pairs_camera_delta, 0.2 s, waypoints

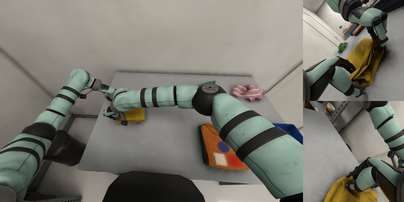R -188 86 588, 7 46 88, -100 -2 9, 2, tips 10 25 105, 19 38 104, 4 41 106. L -209 -9 661, 19 60 78, -98 12 15, 49, tips 12 -8 105, 18 -70 105, 3 -70 105. Base. Camera 547, -1 -61 -79

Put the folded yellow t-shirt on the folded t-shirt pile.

R: position x=+0 y=+0 z=+0 grip=-2 thumb thumb_x=+4 thumb_y=+21 thumb_z=-7 index index_x=-4 index_y=-9 index_z=-4 middle middle_x=+0 middle_y=-7 middle_z=-4 | L: position x=-1 y=+3 z=+3 grip=+1 thumb thumb_x=+0 thumb_y=+1 thumb_z=+0 index index_x=+0 index_y=+0 index_z=+0 middle middle_x=+0 middle_y=+0 middle_z=+0 | base forward=+0 left=+0 turn_left=+0.0
